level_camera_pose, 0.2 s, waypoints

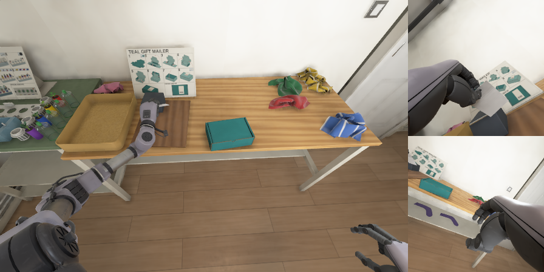R 440 540 37, -12 89 43, 11 -42 90, 45, tips 15 17 124, 23 77 125, 5 77 125, -11 40 66, -27 38 59. L -242 551 629, -2 48 88, 1 88 -48, 0, tips 16 -44 122, 21 -55 124, 5 -53 124, -12 -43 56, -28 -40 51. Base. Head 42 52. Camera 1529, 0 79 62, 100 0 0
R610635259488589543511458590045t500500500i500500500m500500500r500500500l500500500 L440638407498548588501588452000t500500500i500500500m500500500r500500500l500500500 B500500500 E500500

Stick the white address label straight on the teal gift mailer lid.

Ri500501500m500500499 L454635403496546589501589454000t502488495i499508497m500507496
